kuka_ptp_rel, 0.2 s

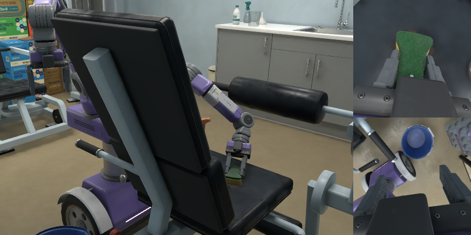R joints 13 -9 -23 97 -20 80 -11, 246 -473 948, 1 0 -100, -40 -92 0, 94. L joints -19 89 -59 63 -75 -69 56, 636 44 585, 28 -67 -68, -92 -38 -1, 46. Torso joints 12. Camera 1269 -1046 1257, -61 71 -34, 76 66 2

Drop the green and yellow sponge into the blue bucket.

L: PTP_REL {A1 -1.99, A2 -0.16, A3 0.68, A4 2.25, A5 -1.41, A6 -2.04, A7 -3.00}
L: GRIP(42.1)
